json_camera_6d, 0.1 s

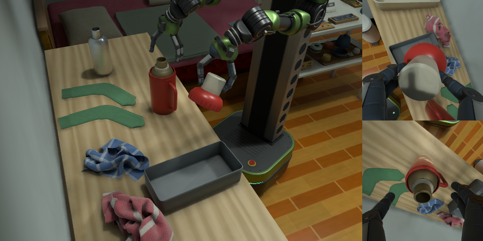R -66 -273 1324, -14 84 52, 85 37 -38, 114, tips 0 -66 146, 12 65 147, -12 66 147. L 102 -118 1056, -29 92 26, -96 -27 -12, 57, tips 0 37 144, 12 -38 147, -12 -37 146. Base. Camera 959, 0 -74 -67
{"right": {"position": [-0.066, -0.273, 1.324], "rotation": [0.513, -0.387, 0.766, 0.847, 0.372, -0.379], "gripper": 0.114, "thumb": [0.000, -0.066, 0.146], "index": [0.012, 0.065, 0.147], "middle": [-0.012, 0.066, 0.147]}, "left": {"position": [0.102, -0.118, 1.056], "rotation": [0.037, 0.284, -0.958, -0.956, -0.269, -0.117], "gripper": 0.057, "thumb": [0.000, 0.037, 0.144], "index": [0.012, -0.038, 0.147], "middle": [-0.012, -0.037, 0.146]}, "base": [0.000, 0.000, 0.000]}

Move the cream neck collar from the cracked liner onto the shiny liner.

{"right": {"position": [-0.075, -0.254, 1.326], "rotation": [0.523, -0.470, 0.711, 0.848, 0.366, -0.382], "gripper": 0.095, "thumb": [0.000, -0.054, 0.146], "index": [0.012, 0.054, 0.147], "middle": [-0.012, 0.055, 0.147]}, "left": {"position": [0.102, -0.118, 1.056], "rotation": [0.038, 0.284, -0.958, -0.956, -0.269, -0.117], "gripper": 0.042, "thumb": [0.000, -0.001, 0.131], "index": [0.012, -0.004, 0.137], "middle": [-0.012, -0.004, 0.136]}, "base": [0.000, 0.000, 0.000]}
